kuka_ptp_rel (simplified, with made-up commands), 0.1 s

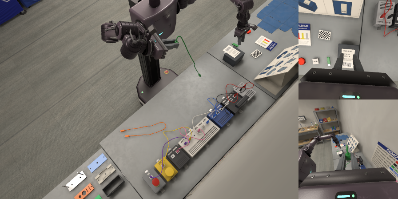R joints 159 39 -137 48 -57 97 -109, 510 -285 754, 25 88 -40, 96 -27 0, 15. L joints 85 73 -78 96 -84 -6 -68, 515 407 214, 25 0 -97, -1 -100 -1, 29. Torso joints 760. Base. Camera 943 -727 1438, -40 24 -88, 67 74 -10

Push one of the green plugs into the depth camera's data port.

R: PTP_REL {A1 -0.01, A2 0.04, A3 -0.17, A4 -0.08, A5 0.15, A6 0.15, A7 0.01}
R: GRIP(0.0)
L: PTP_REL {A1 0.04, A2 -0.08, A3 0.01, A4 0.08, A5 -0.09, A6 -0.06, A7 0.15}
